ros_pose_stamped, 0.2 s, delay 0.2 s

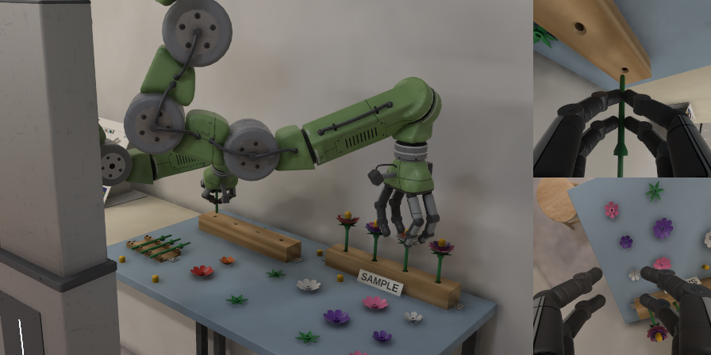R 360 -469 1014, 0 0 -100, 37 93 0, 43, tips 18 -30 147, 18 29 146, -18 29 146, -18 -29 146. L 556 201 896, 44 54 -72, -78 63 0, 0, tips 18 7 146, 18 -6 146, -18 -10 147, -18 10 147. Base. Camera -666 -940 1453, 75 59 -29, 62 -78 1
right_pose: {position: {x: 0.3597, y: -0.4692, z: 1.0137}, orientation: {x: 0.188, y: 0.982, z: -0.001, w: 0.001}}
right_gripper: {position: 0.0429}
right_thumb: {thumb_x: 0.0184, thumb_y: -0.0298, thumb_z: 0.1468}
right_index: {index_x: 0.0184, index_y: 0.0291, index_z: 0.1463}
right_middle: {middle_x: -0.0184, middle_y: 0.0291, middle_z: 0.1463}
right_ring: {ring_x: -0.0184, ring_y: -0.0290, ring_z: 0.1463}
left_pose: {position: {x: 0.5557, y: 0.2013, z: 0.8964}, orientation: {x: -0.400, y: 0.836, z: 0.161, w: 0.340}}
left_gripper: {position: 0.0000}
left_thumb: {thumb_x: 0.0184, thumb_y: 0.0071, thumb_z: 0.1460}
left_index: {index_x: 0.0184, index_y: -0.0062, index_z: 0.1460}
left_middle: {middle_x: -0.0184, middle_y: -0.0104, middle_z: 0.1469}
left_ring: {ring_x: -0.0184, ring_y: 0.0096, ring_z: 0.1469}
base: {forward: 0.0000, left: 0.0000, turn_left: 0.000}

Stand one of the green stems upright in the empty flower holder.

right_pose: {position: {x: 0.3593, y: -0.4690, z: 1.0140}, orientation: {x: 0.188, y: 0.982, z: -0.002, w: 0.001}}
right_gripper: {position: 0.0428}
right_thumb: {thumb_x: 0.0184, thumb_y: -0.0301, thumb_z: 0.1468}
right_index: {index_x: 0.0184, index_y: 0.0296, index_z: 0.1457}
right_middle: {middle_x: -0.0184, middle_y: 0.0296, middle_z: 0.1457}
right_ring: {ring_x: -0.0184, ring_y: -0.0296, ring_z: 0.1458}
left_pose: {position: {x: 0.5547, y: 0.2048, z: 0.8788}, orientation: {x: -0.400, y: 0.836, z: 0.160, w: 0.340}}
left_thumb: {thumb_x: 0.0184, thumb_y: 0.0059, thumb_z: 0.1458}
left_index: {index_x: 0.0184, index_y: -0.0025, index_z: 0.1442}
left_middle: {middle_x: -0.0184, middle_y: -0.0044, middle_z: 0.1447}
left_ring: {ring_x: -0.0184, ring_y: 0.0036, ring_z: 0.1448}
